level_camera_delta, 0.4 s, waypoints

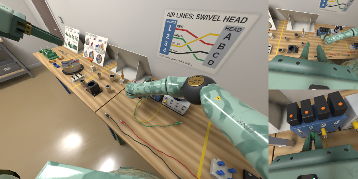R 91 487 450, 48 68 55, 78 -3 -63, 12. L -270 102 342, 57 65 50, 66 1 -76, 26. Base. Camera 1434, 0 71 70, 100 0 0

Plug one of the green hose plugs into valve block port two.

R509500511501499499488 L500500500 B500500500
